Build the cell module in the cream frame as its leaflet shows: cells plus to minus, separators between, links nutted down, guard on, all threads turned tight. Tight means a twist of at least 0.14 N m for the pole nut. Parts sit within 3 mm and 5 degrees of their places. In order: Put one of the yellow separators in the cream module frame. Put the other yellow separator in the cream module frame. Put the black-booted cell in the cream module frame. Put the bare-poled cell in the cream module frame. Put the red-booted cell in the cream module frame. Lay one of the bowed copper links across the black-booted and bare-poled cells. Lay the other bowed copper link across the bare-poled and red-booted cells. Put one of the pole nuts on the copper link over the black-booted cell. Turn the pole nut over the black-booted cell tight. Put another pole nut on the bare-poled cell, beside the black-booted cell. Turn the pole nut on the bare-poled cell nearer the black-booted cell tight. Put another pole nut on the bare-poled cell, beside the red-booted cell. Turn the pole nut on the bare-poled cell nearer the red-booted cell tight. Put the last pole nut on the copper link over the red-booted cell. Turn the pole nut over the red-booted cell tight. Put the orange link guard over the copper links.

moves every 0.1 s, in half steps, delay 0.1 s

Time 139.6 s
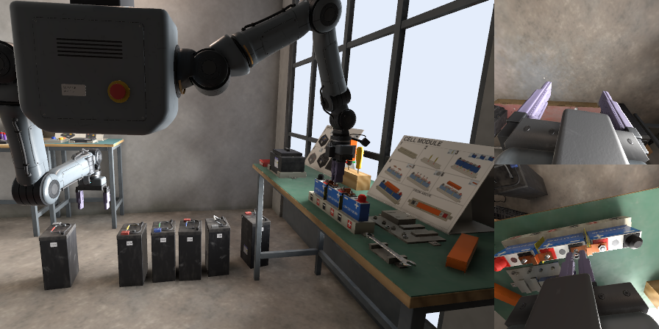C511 R582560506500600500480500598012e547433468 L343608549500600500600500506094e350561459

R500508500
R500504500
hold
hold
R500502498500550500500
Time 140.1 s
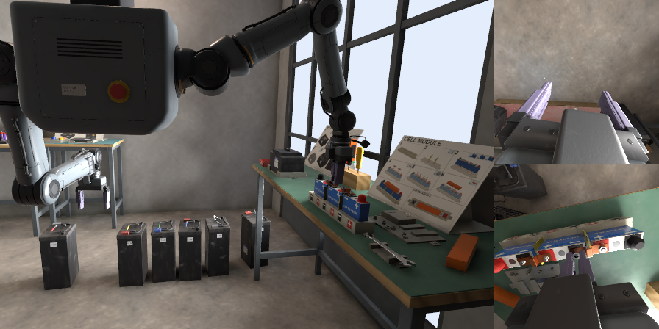C511 R582561507500600500480500598012e547434468 L343608549500600500600500506094e350561459

R499502494500600500500
R499502494500614500500e515518468
R497502493500616500500
R495502495500616500500
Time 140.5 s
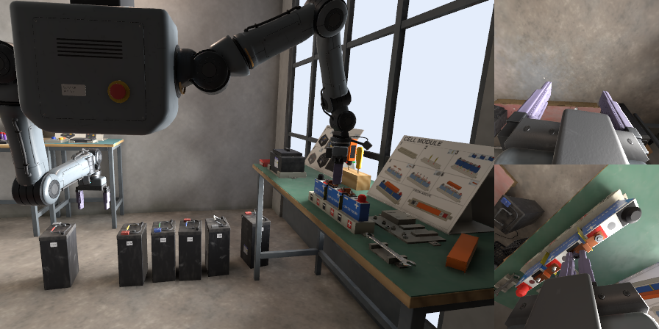C511 R582561505500600500549500587012e550438460 L343608549500600500600500506094e350561459

R495502495500616500500
R494502497500616502500
R492502499500616502500
R492502501500616500500e509520481
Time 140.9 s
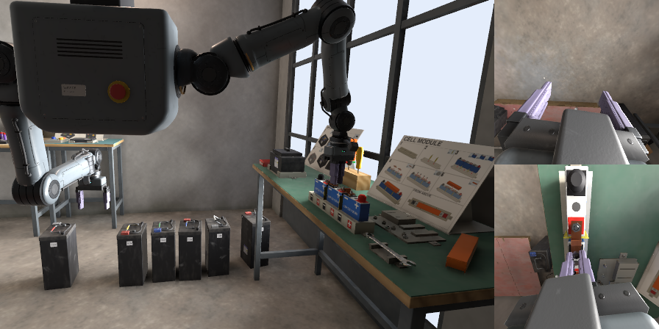C511 R581561505500600500599500516012e553443453 L343608549500600500600500506094e350561459

R492502501500616500500e508520485
R493502503500616500500e508522483
R493502505500618500500
R495502505502616500500
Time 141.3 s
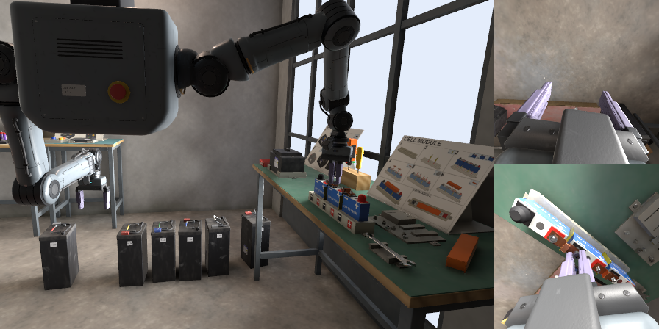C511 R579561505501600499574499433012e555447450 L343608549500600500600500506094e350561459

R497502506502608500500
R497502504500566502500
R498502502500522502500
hold
